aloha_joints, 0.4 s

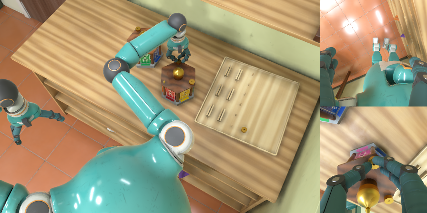R joints 117 7 104 98 85 91 -154, 453 -464 158, -1 -4 -100, -30 -95 4, 7, tips 0 -12 145, 12 6 145, -12 19 150. L joints 130 71 -58 121 -47 106 -1, 301 146 376, 0 0 -100, 0 -100 0, 126, tips 0 75 145, 12 -74 147, -12 -74 147. Torso joints 436. Base. Camera -225 -51 1257, 41 -19 -89, -47 -88 -3
[2.278, 1.248, -1.011, 2.106, -0.818, 1.851, -0.018, 1.00, 0.000, 0.075, 0.145, 0.012, -0.074, 0.147, -0.012, -0.074, 0.147, 2.041, 0.122, 1.808, 1.718, 1.477, 1.586, -2.686, 0.06, 0.000, -0.012, 0.145, 0.012, 0.006, 0.145, -0.012, 0.019, 0.150, 0.436, 0.000, 0.000, 0.000]

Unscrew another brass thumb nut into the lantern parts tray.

[2.277, 1.247, -1.011, 2.106, -0.819, 1.851, -0.019, 1.00, 0.000, 0.075, 0.145, 0.012, -0.074, 0.147, -0.012, -0.074, 0.147, 2.006, 0.145, 1.776, 1.666, 1.477, 1.647, -1.747, 0.05, 0.000, -0.012, 0.145, 0.012, 0.011, 0.146, -0.012, 0.012, 0.147, 0.437, 0.000, 0.000, 0.000]
